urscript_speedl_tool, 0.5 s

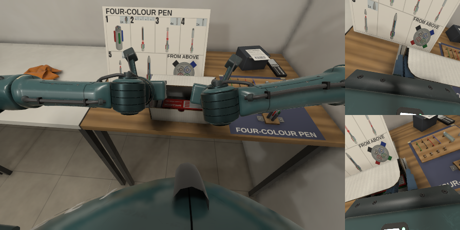R 119 313 369, 16 55 82, 97 4 -22, 20. L -63 315 397, 10 56 83, 100 -6 -8, 2. Base. Camera 1200, 0 75 66, 100 0 0

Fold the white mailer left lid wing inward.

speedl(in_tool([0.002, 0.016, -0.071, 0.00, 0.00, 0.00]), a=5) # right
rq_move(209) # right
speedl(in_tool([0.000, 0.000, 0.000, 0.00, 0.00, 0.00]), a=5) # left
rq_move(246) # left
set_base([0.000, 0.000, 0.000])
